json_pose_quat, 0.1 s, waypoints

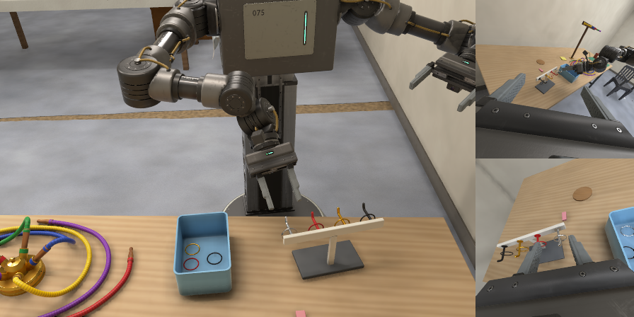R 664 -81 166, 78 19 -60, 11 -98 -17, 54. L 534 298 327, 54 -80 -24, -80 -58 12, 110. Camera 1360 -221 786, -81 5 -58, 9 99 -5
{"right": {"position": [0.664, -0.081, 0.166], "rotation": [0.099, -0.894, -0.011, -0.436], "gripper": 0.054}, "left": {"position": [0.534, 0.298, 0.327], "rotation": [0.320, 0.718, -0.326, 0.525], "gripper": 0.110}}

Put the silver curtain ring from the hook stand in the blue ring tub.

{"right": {"position": [0.700, -0.074, 0.116], "rotation": [0.102, -0.895, -0.013, -0.435]}, "left": {"position": [0.533, 0.298, 0.327]}}
